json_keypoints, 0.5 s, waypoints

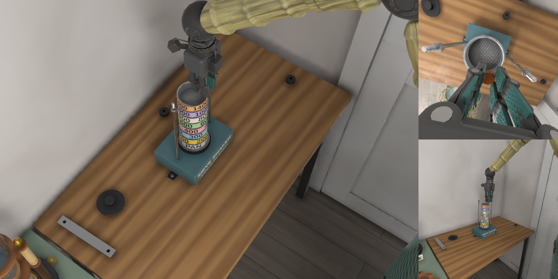R 721 -367 336, -1 -1 -100, -29 -96 1, 18. Camera 444 425 1458, 16 -49 -86, -95 -32 0
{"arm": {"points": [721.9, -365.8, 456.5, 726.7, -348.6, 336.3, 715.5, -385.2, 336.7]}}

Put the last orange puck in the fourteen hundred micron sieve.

{"arm": {"points": [749.2, -358.1, 422.2, 754.0, -343.9, 302.2, 744.7, -373.0, 302.3]}}
